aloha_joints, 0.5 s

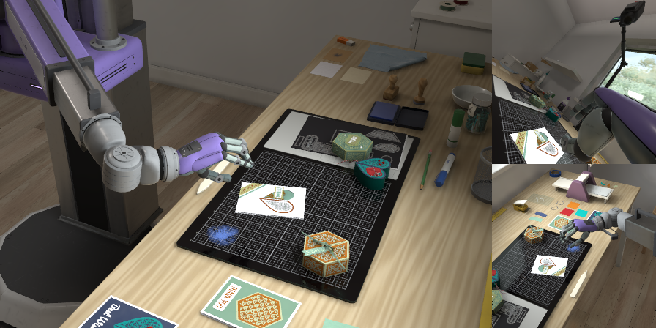R joints -57 76 131 86 -79 -103, 197 637 112, -54 48 -69, -51 47 72, 39, tips 15 21 122, 21 75 123, 4 75 123, -13 75 119, -27 76 107. Torso joints 572. Camera 1092 1069 777, -76 -34 -55, -43 90 2
[-0.998, 1.322, 0.131, 1.496, -1.384, -1.803, 0.42, 0.015, 0.021, 0.122, 0.021, 0.075, 0.123, 0.004, 0.075, 0.123, -0.013, 0.075, 0.119, -0.027, 0.076, 0.107, 0.572]

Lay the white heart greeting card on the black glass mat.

[-0.995, 1.330, 0.134, 1.508, -1.390, -1.799, 0.64, 0.015, 0.011, 0.122, 0.021, 0.085, 0.123, 0.004, 0.084, 0.123, -0.013, 0.086, 0.119, -0.027, 0.086, 0.105, 0.572]
